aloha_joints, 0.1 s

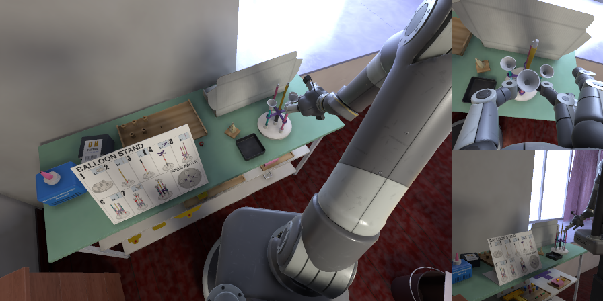R joints 20 32 3 123 -68 -37 126, 647 -34 247, 60 36 -71, 61 -79 11, 11, tips 0 -20 175, 30 95 176, 0 14 177, -30 95 176. Torso joints 867. Camera 5 165 938, 48 6 -87, 12 -99 0
[0.348, 0.551, 0.044, 2.147, -1.194, -0.642, 2.200, 0.07, 0.000, -0.020, 0.175, 0.030, 0.095, 0.176, 0.000, 0.014, 0.177, -0.030, 0.095, 0.176, 0.867]

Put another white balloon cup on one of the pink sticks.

[0.348, 0.551, 0.044, 2.147, -1.195, -0.640, 2.200, 0.06, 0.000, -0.021, 0.175, 0.030, 0.094, 0.176, 0.000, 0.015, 0.177, -0.030, 0.094, 0.176, 0.867]
